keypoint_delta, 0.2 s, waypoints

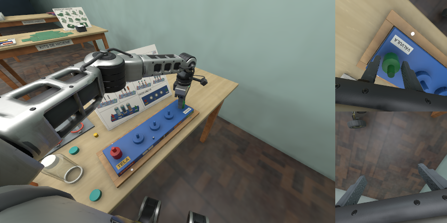R 491 236 89, 0 100 1, 17 -1 98, 110. L 73 401 450, 0 100 0, -36 0 -93, 45. Base. Head 15 46. Camera 465, 0 72 70, 100 0 0

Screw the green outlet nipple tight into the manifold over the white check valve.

R500500500 L500500500529500496471500504 B500500500 E500500
